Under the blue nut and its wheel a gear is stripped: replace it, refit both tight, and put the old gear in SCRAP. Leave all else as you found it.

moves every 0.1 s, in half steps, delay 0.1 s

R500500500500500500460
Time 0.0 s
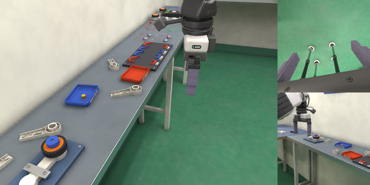C534 R531572367500600500518500598110e611527405

R488502496500506500460
R468504488500516500460
R441506477500524500500
R414508468500530500500e398500505
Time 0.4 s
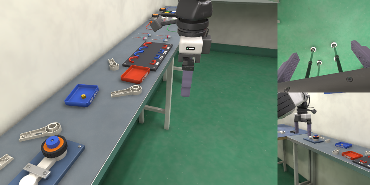C534 R527573366500600500525500597105e608526405

R396512461500536500460e379502499
R389514459501540502464e372512493
R389512457501542502500e377510483
R389512457501544502500
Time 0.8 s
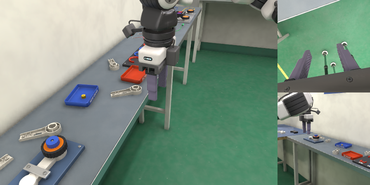C534 R506575358500600500548500588048e586525404

R387512458501544502500
R387512458501542502500
R389512459501540502500
R390512461501538502500e400524453
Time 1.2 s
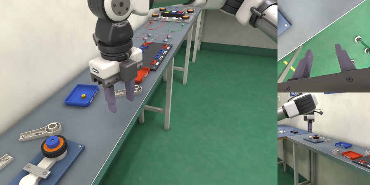C534 R483577350501600500572499570047e562525397

R407508468499534503500e417528458
R432508476499530503500
R459504487501520502500
hold
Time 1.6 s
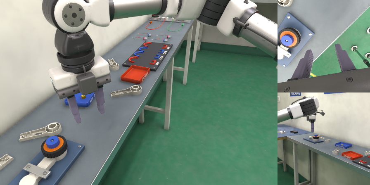C534 R467579344500600500586500551047e545529388

hold
hold
hold
R485500495500520500500
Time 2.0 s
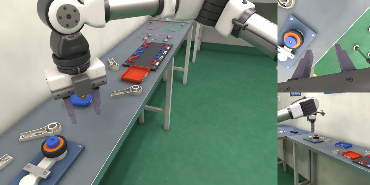C534 R466579343500600500587500550047e544529387

R469502490500542500500
R444508482500560500500
R430512477500568500500e447498447
R422518473500572500500e441502438
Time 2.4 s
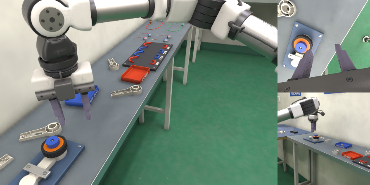C534 R458580341500600500598500522047e539530383

R428524477501572502500e447508443
R448530485501564502500e462514461
R469528492501554502500
R488518496501532502500
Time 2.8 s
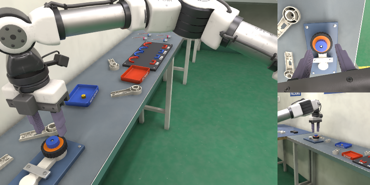C534 R445585337501600500597499475047e528531372

hold
R500500500
hold
hold
R500516500
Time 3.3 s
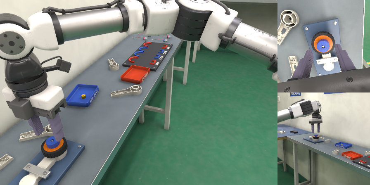C534 R444587337500600500594500466047e527532371

R499530503
R499536503
R500528500
R502516499
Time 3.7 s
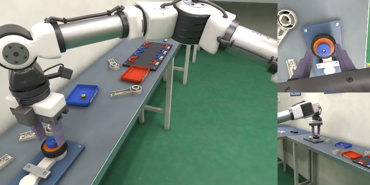C534 R444592337500600500594500466047e527534372

R500506500
hold
R500500500500500500460
R500500500500500500460
R500500500500500500460
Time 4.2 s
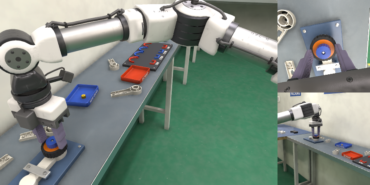C534 R444594337500600500594500466047e527536372

R500500500500500500460
hold
hold
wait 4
R500500500500484500500
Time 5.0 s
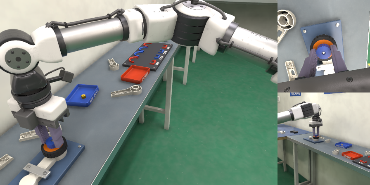C534 R444594337500600500594500466029e527536372

R500498500500464500500e500500500
R500498500500432500500
R500498500500406500500e499508503
R500498500499392498500
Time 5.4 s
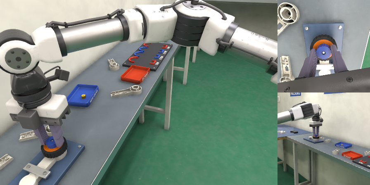C534 R444593337500600500599500489029e527536372

R500498500499388498500e498510501
R500498500500388500500
R500498500500388500500e496508499
R500498500502388499500
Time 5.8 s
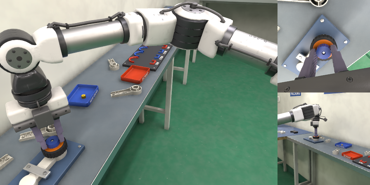C534 R444593337500600500579500561029e527539373

R500500500502388499500e497508499
R499500498502388499500
R499500498502390499500e497506497
R499500498502390499500
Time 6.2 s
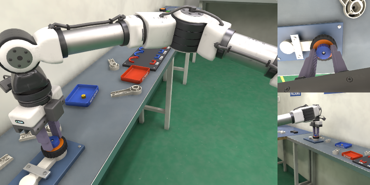C534 R444593337500600499514501599029e527541374

R499500498502388499500e497504497
R499500498502388499500
R499500498502388499500
R499500498503388501500e497504499
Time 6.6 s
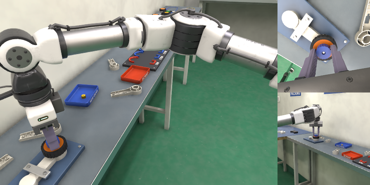C534 R444593337500600499441501581029e526542374

R499500498503388501500
R499500498503388501500
R499500498501388502500e501504502
R499500498501388502500
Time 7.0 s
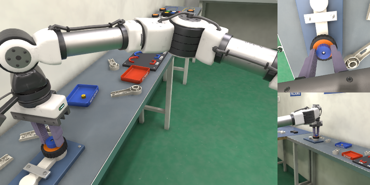C534 R444593337501600500401501516029e526544373

R499500498501388502500
R501500497500388500500e503504503
R501500497500388500500
R501500497500388500500
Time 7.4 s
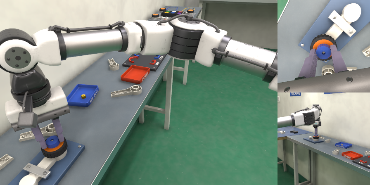C534 R444593337501600500418500442029e526545373

R501500497500388500500e500502500
R501500497500388500500
R501500497500396500500
R501500497500432500500
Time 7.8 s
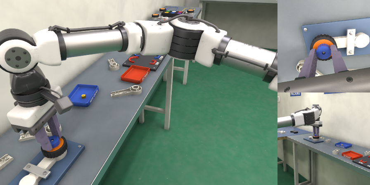C534 R444593337500600500482500402029e526546373

hold
R501500497500494500500
hold
hold
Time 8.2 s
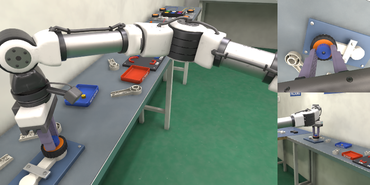C534 R444593337500600500513500401029e525547374

R501500497500502500510
R501500497500502500509
hold
hold
hold
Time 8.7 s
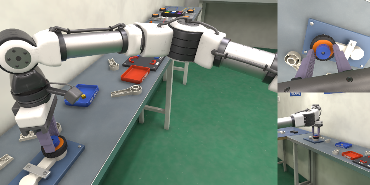C534 R444593337500600500513500401039e525547373

hold
R501500502500510500500
R500500500500524500500e503492501
R500500500500552500500
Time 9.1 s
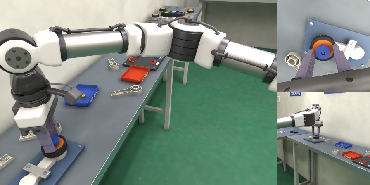C534 R444593337500600500508500400038e525547373

R500498500500586500500
R500500500500610500500e502496499
R498500501500618500500
R500500500500618500500e502490499
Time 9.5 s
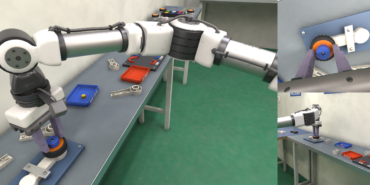C534 R444593337500600500450500413038e525546373

R500500500498618501500
R501500502500618500500e505490502
R501500502500618500500
R500500500500618500500e502490499
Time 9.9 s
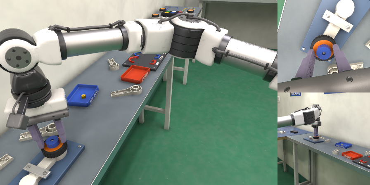C534 R444593337500600500402500478038e526545374

R499500498500620500500
R500500500500620500500e502490499
R500500500500618500500
R501500502500618500500e503492501
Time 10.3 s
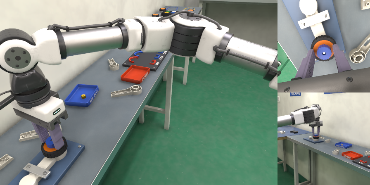C534 R444593337500600500418500557038e526543373

R500500500500618500500
R500500500500618500500e502490499
R499500498500618500500
R500500500501620502500e504488501
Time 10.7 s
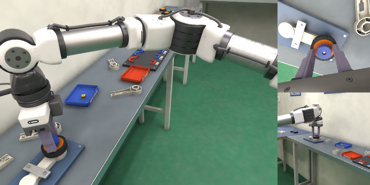C534 R444593337500600500485500599038e526542373

R500500500500620500500
R501500502500618500500e504486499
R500500500498618501500
R500500500501618502500e504484499
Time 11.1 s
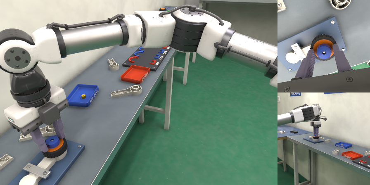C534 R444593337500600500563500578038e526540373

R500500500500618500500
R500500500500618500500e501484496
R500500500498620501500
R500498500499620503500e504482499
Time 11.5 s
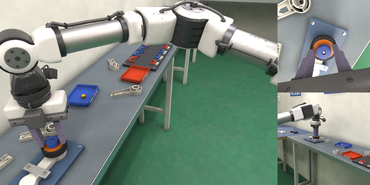C534 R444593337500600500600500506038e527537372

R500500500500618500500
R500500500500594500500
R500500500500550500500
hold
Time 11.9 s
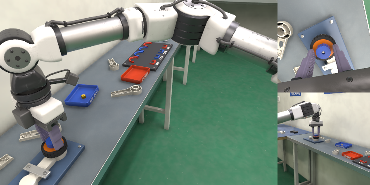C534 R444593337500600500579500439038e527535372

R500500500
R499500498500500500462
hold
R500500500
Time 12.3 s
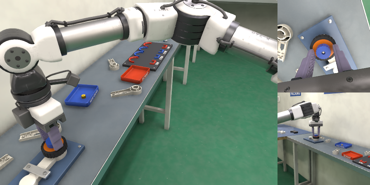C534 R444593337500600500578500437038e527535372

hold
hold
hold
R502500499500490500500
R502500499500474500500e500496500
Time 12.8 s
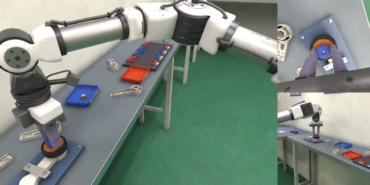C534 R444593337500600500578500437028e527535372

R502500499500446500500
R500500500500414500500
R500500500500390500500e497514503
R500500500500382500500
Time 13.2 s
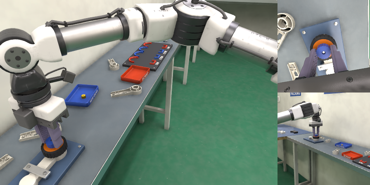C534 R444593337500600500595500467028e527536372

R500500500500382500500e499510503
R500500500500382500500
R500500500500382500500e499512503
R500500500502382499500
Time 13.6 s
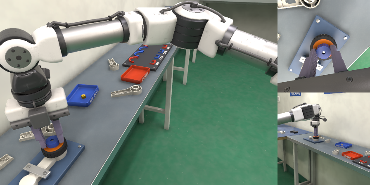C534 R444593337500600500588500547028e527538373

R500500500502382499500e497506499
R500500500502380499500
R497500499502380499500e497506497
R497500499502382499500
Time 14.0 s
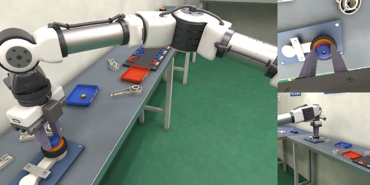C534 R444593337500600499525501597028e527540373

R499500498502382499500e497504497
R499500498502382499500
R499500498501380502500
R499500498501380502500e498506501
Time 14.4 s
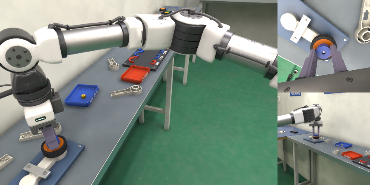C534 R444593337500600499446501584028e526542373

R499500498500380500500
R499500496500382500500e497502497
R499500496501382502500
R499500496501382502500
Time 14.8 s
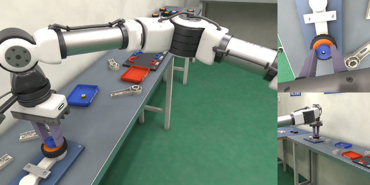C534 R444593337501600500402501518028e526544373

R501500496500380500500e500506500
R501500497500380500500
R501500497500380500500e497502499
R501500497500382500500
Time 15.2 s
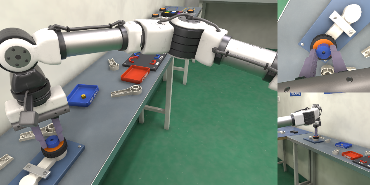C534 R444593337500600500420500440028e526545373

R501500497500382500500e500500500
R501500497500382500500
R501500497500406500500
R501500497500448500500
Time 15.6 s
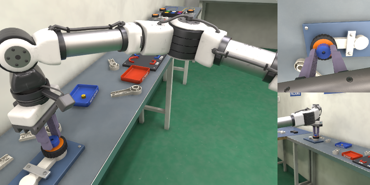C534 R444593337500600500490500401028e526546373

hold
hold
hold
R501502497500502500510
R501502497500502500509
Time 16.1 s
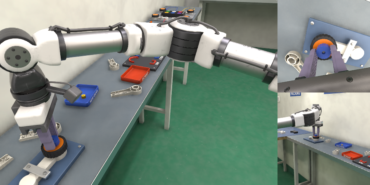C534 R444593337500600500513500401028e525547373

hold
hold
hold
hold
R501498502500508500500
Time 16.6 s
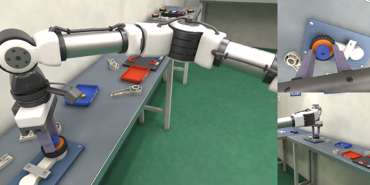C534 R444593337500600500512500401037e525547373

R500498500500524500500
R500498500500554500500e505492502
R500500500500586500500
R500500500500608500500e505490502
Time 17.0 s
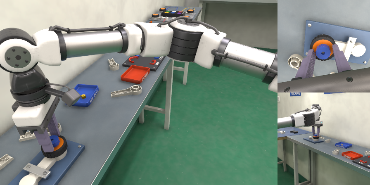C534 R444593337500600500495500400037e525547373

R500502500500616500500
R500500500500618500500
R500500500500620500500e502494499
R500500500500620500500
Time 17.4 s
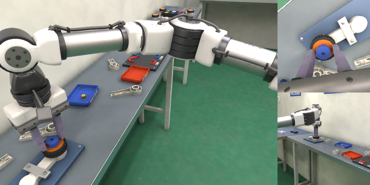C534 R444593337500600500426500432037e526546374

R500500500500618500500e502490499
R500500500500618500500
R500500500500618500500e502490499
R500500500500620500500
